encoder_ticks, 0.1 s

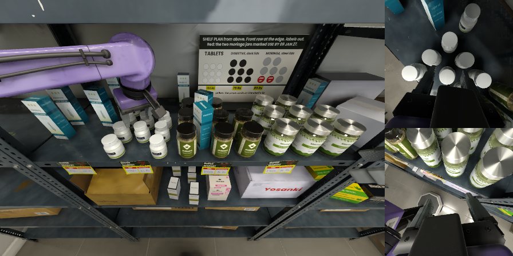R joints 137 106 99 124 -5 -142 52, 304 -395 1300, 43 31 -85, 58 -82 0, 82. L joints 156 29 54 100 -24 -113 127, 478 178 1306, 29 31 -91, 64 -77 -5, 62. Torso joints 826. Base. Head 0 40. Camera 135 -1 1552, 77 0 -64, 0 -100 0
3611,3257,3179,3459,1994,436,2635,82,3824,2375,2660,3181,1776,767,3492,62,826,0,0,2048,2048,2503

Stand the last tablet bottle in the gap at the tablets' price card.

3612,3257,3178,3458,1993,436,2633,82,3800,2345,2665,3144,1716,783,3460,62,826,0,0,2048,2048,2503
